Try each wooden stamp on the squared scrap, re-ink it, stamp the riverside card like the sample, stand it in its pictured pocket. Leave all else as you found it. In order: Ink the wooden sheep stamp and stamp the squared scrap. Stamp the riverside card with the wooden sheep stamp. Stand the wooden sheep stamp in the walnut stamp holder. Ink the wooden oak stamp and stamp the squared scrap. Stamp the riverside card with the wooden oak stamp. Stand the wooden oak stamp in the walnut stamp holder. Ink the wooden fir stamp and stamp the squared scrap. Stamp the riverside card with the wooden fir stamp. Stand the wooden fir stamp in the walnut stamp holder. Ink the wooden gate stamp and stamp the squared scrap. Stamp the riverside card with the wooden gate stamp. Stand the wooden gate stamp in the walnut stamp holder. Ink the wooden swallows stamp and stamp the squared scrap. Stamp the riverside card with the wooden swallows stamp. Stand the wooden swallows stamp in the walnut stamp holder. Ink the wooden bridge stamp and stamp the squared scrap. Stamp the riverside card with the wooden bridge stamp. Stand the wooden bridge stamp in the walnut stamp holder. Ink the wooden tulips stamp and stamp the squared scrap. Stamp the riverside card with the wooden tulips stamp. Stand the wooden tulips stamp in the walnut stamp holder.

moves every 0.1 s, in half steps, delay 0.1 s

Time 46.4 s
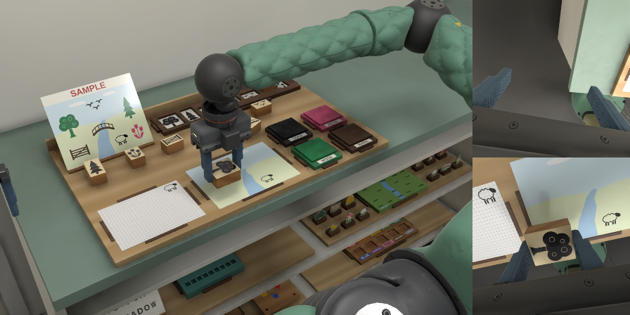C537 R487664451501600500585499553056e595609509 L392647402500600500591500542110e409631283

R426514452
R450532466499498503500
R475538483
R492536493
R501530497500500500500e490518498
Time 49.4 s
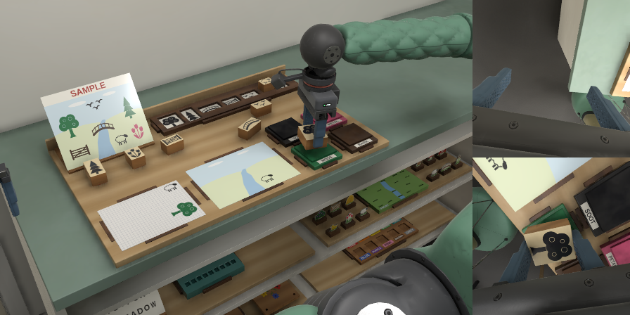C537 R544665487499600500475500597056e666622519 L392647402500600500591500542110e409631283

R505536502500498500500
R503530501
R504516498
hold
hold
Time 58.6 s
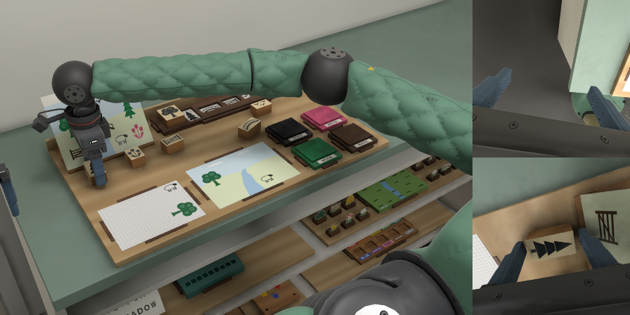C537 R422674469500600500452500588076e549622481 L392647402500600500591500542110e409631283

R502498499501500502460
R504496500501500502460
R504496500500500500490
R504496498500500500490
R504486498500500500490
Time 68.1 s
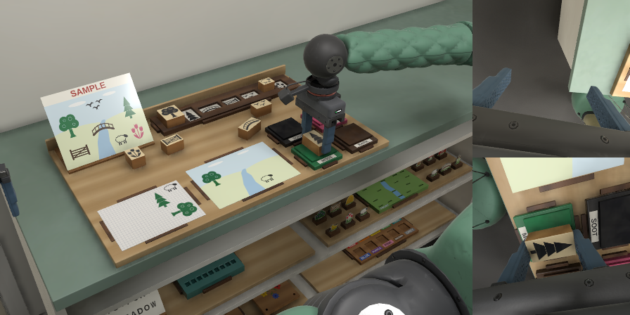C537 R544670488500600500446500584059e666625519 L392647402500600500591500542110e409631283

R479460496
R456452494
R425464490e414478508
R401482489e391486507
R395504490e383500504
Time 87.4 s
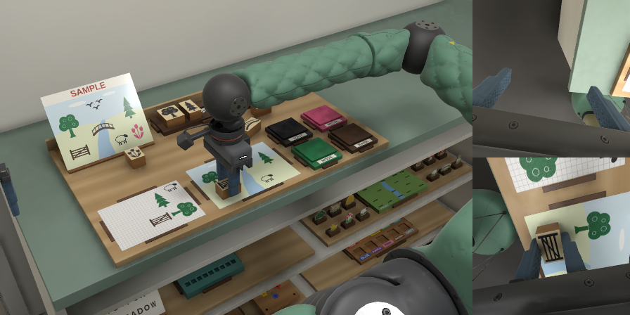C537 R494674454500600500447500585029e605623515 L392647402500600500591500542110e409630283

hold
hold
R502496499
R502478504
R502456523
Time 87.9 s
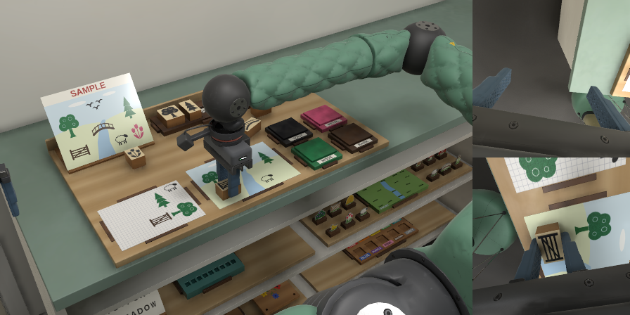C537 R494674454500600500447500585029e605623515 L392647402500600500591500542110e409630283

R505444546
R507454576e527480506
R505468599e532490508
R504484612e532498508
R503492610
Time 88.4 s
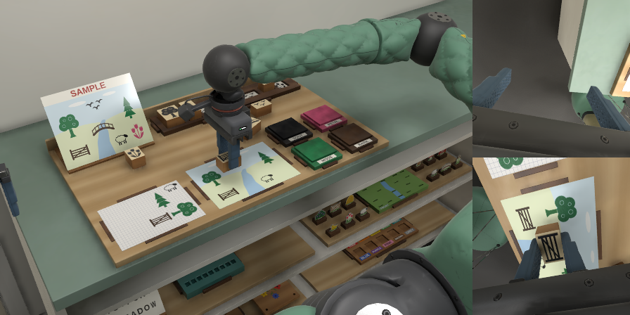C537 R495664471500600500447500585029e613619517 L392647402500600500591500542110e409631283

R504496612
R503496610
R504496612e512506503
R505496614e510502502
R504496612e503504501
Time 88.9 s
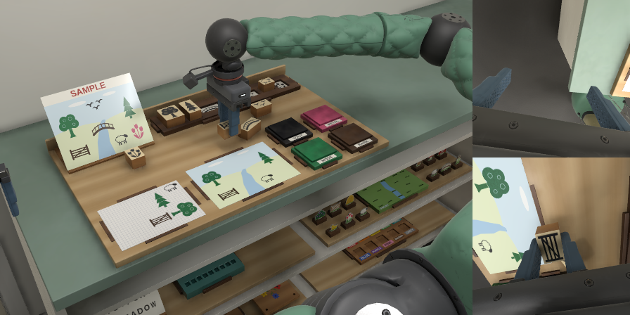C537 R495664500500600499447501585029e620620518 L392647402500600500591500542110e409631283

R503496610e500506500
R503496610
R505496609503500501500
R505502609
R503506606e479508496
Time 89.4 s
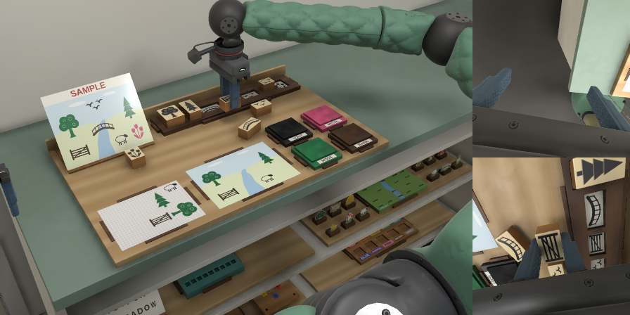C537 R495664529500600500446500584029e621621519 L392647402500600500591500542110e409631283

R503514584e474508496
R502520563
R502524534
R502522510
R502522499
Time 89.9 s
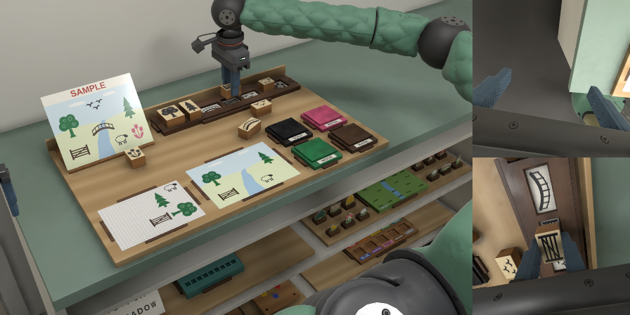C537 R496669547500600500446500584029e620623518 L392647402500600500591500542110e409631283

R503520497
R502512499
hold
hold
hold
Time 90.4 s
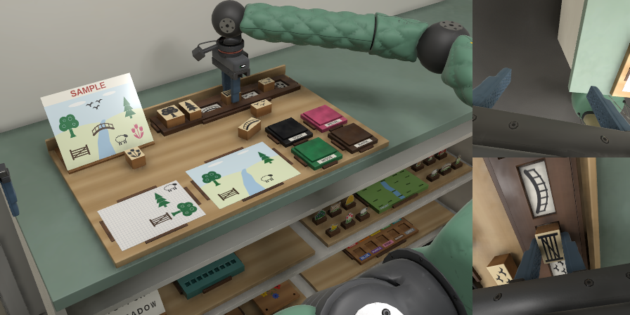C537 R496673546500600500447500584029e620625519 L392647402500600500591500542110e409631283

hold
R503496497500500500515
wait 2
R502498499
R502496499
R502482499
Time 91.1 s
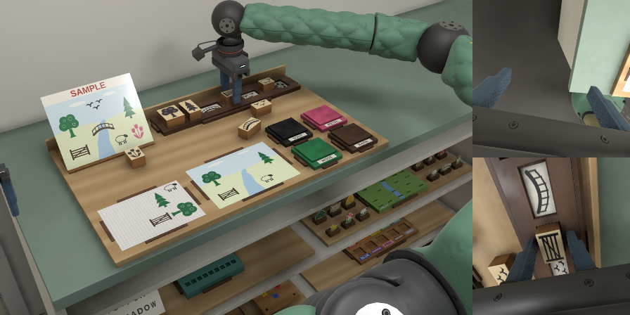C537 R496673546500600500447500584044e620625518 L392647402500600500591500542110e409631283

R504462498
R507444497
R512438492e494472496
R526454484
R539474474
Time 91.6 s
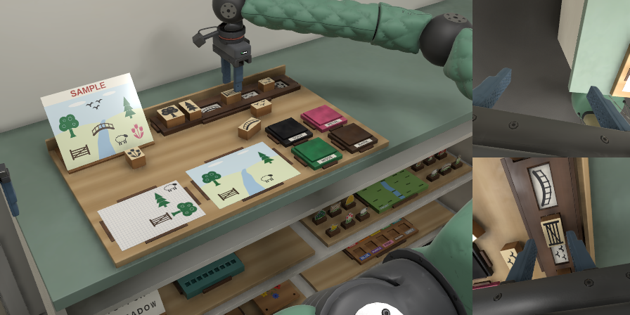C537 R498661545500600501447499585044e622619518 L392647402500600500591500542110e409631283

R560492462
R573496452
R572500455e564506506
R558504463
R535516476
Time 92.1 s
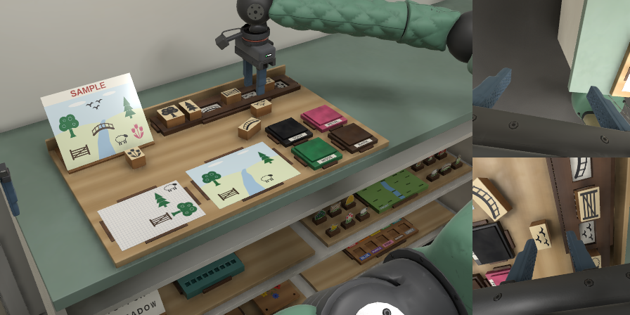C537 R513661535500600501447499585044e639619520 L392647402500600500591500542110e409631283

R518528487
R506520495
R504506498500498500500
hold
hold
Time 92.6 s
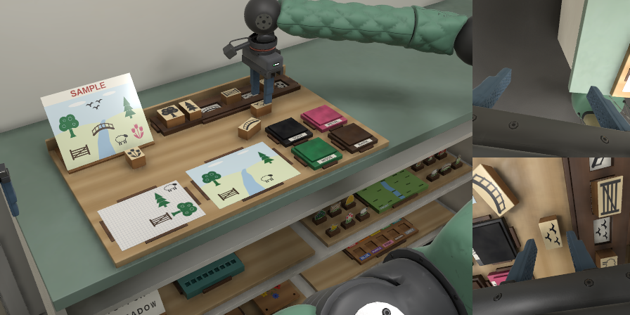C537 R515666533500600501446500584044e641622521 L392647402500600500591500542110e409631283

R502514499
R502532499
R502544499
R503536501
R502520499
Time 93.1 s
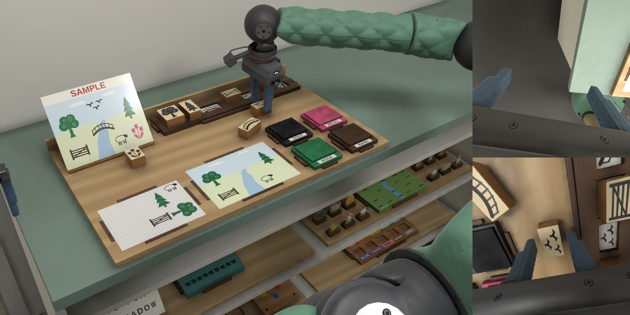C537 R515673533500600501446500584044e641626521 L392647402500600500591500542110e409631283

hold
R503498497
R504498498
hold
hold
R502498499500500500460
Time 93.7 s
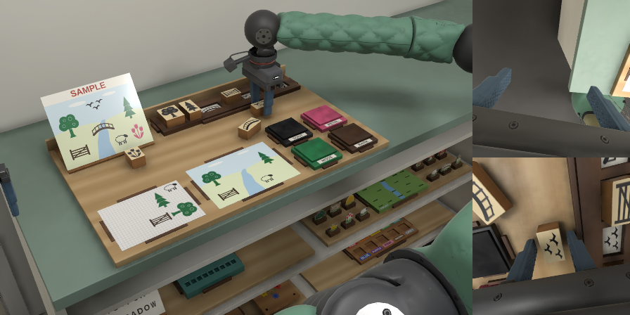C537 R515674533500600501446500584044e641627521 L392647402500600500591500542110e409631283

R502496499500500500460
R502496499500500500460
R502496499500500500462
hold
hold
R504488498
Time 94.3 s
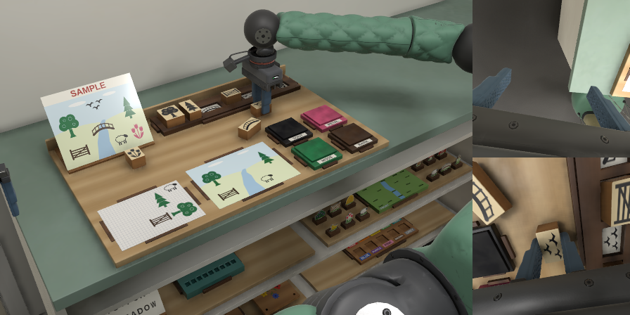C537 R515674533500600500446500584027e641627521 L392647402500600500591500542110e409631283

R504474498e493486499
R507458492
R513446481
R523450468
R533466452
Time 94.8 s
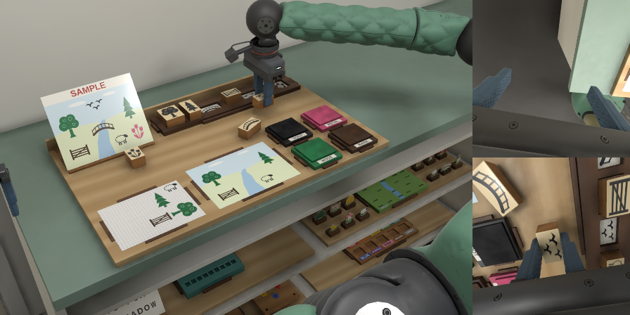C537 R517665530500600501446499584027e643621521 L392647402500600500591500542110e409631283

R543484439498500501500
R550494425e541500499
R551502427
R543510435
R529522456
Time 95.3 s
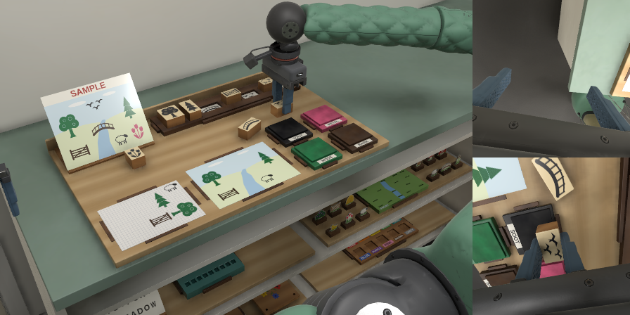C537 R528664513500600501446499584027e654621520 L392647402500600500591500542110e409631283

R516530477
R507530492
R504528498
R504518498
R504514498
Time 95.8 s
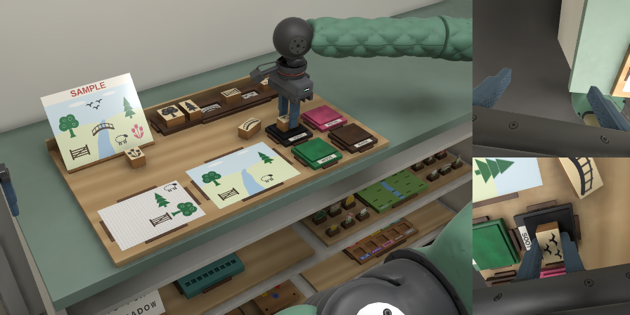C537 R530670510500600500446500584027e656625520 L392647402500600500591500542110e409631283

hold
hold
R504494498
R500474496
R488462488e474480501
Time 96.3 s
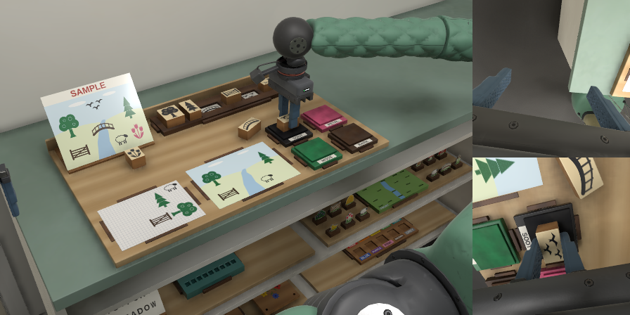C537 R530668510500600500446500584027e656624520 L392647402500600500591500542110e409631283

R472466475e457480502
R445480456e431488502
R424490442e409496501
R412496434e392500498
R406498428e383498493
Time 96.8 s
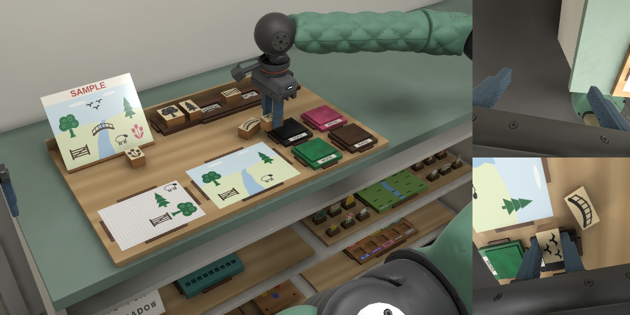C537 R515664499500600500446500584027e639620520 L392647402500600500591500542110e409631283

R408498427e388498489
R409496429e388502484
R409496429e385500479
R407496430e386502475
R407498430e388498469
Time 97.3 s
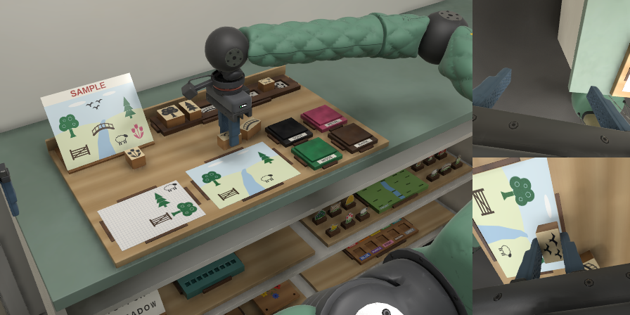C537 R490664481501600500446500584027e611618516 L392647402500600500591500542110e409631283

R406498428501502502500
R408496427
R409496429
R407496430e389502449
R410498431e394498444
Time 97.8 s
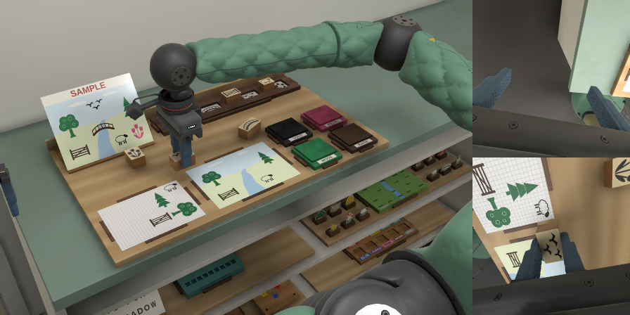C537 R465664462500600500447500585027e584617506 L392647402500600500591500542110e409631283

R415496433
R426498441
R446512458
R469528474
R486538489
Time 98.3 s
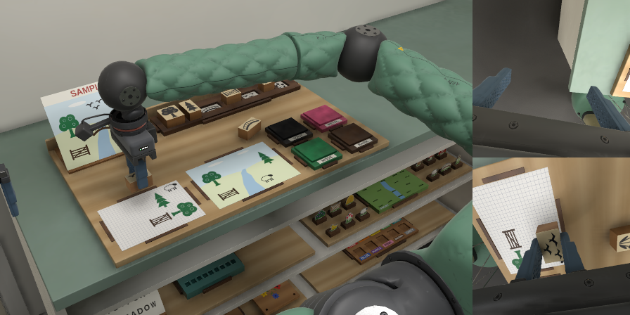C537 R448667449500600500447500584027e566619495 L392647402500600500591500542110e409631284

R496538495
R501534497e489522494
R503526497
R504514498
R504510498
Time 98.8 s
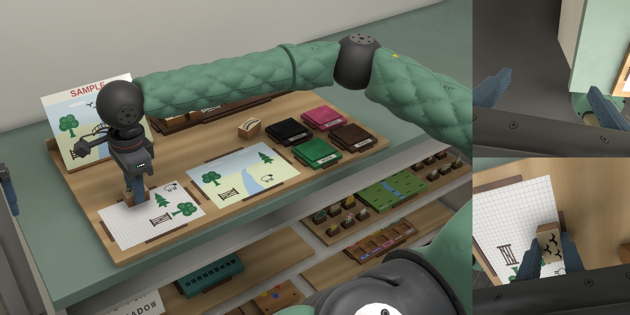C537 R447674449500600501447499585027e565622495 L392647402500600500591500542110e409630283

R504492498
R504470500
R511444504
R519432509
R537450523e521480513
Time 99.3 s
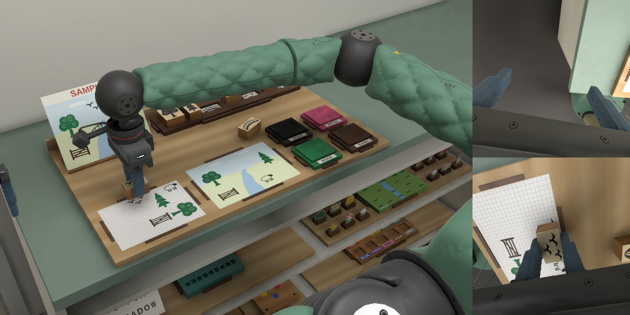C537 R449665450500600500447499584027e567618496 L392647402500600500591500542110e409630283

R554478537e540494526
R574494552e562508540
R590498565e581512549
R597496570e589506548
R598498568
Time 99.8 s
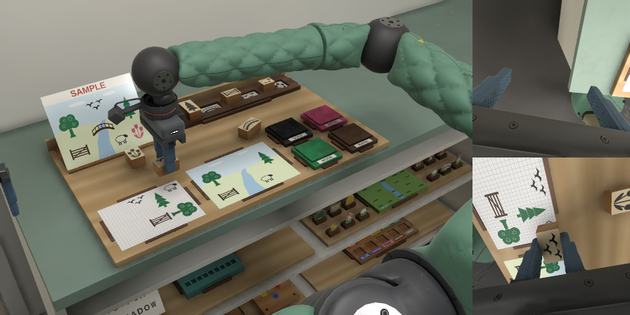C537 R467663464499600500447499585027e587617507 L392647402500600500591500542110e409630283

R596496569
R596496569
R596498569e593506531
R599498570
R596496569
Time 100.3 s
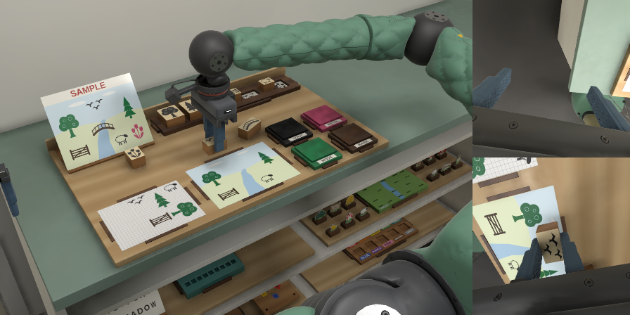C537 R492663482499600500447499584027e614618517 L392647402500600500591500542110e409631283

R597498570
R596498569e594508515
R599496570e597508511
R598496568e593510507
R593498566e587512503
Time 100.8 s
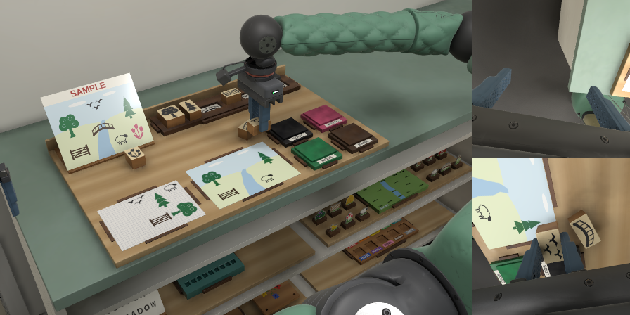C537 R517663500499600500447499585027e641620520 L392647402500600500591500542110e409631283

R577500555e574506500
R561504543
R537520525
R518534512
R506536504
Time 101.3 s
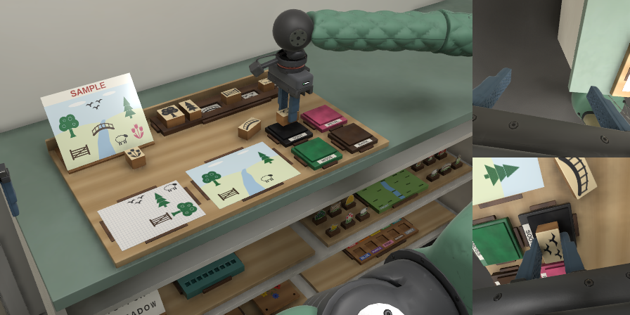C537 R530668510500600500446500584027e656623520 L392647402500600500591500542110e409631283

R503530501
R504516498
hold
hold
hold
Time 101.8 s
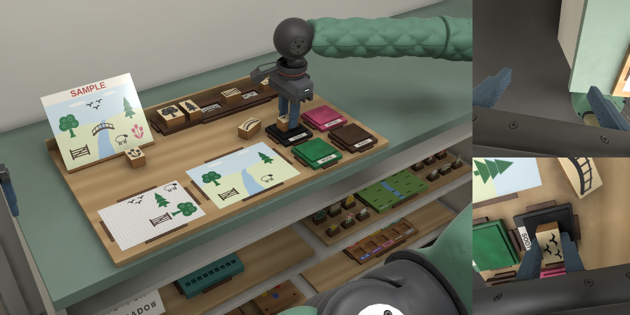C537 R530670510500600501447499585027e656625520 L392647402500600500591500542110e409631283

R503494497
R499476494
R483458481
R463452466
R438466445e419476501
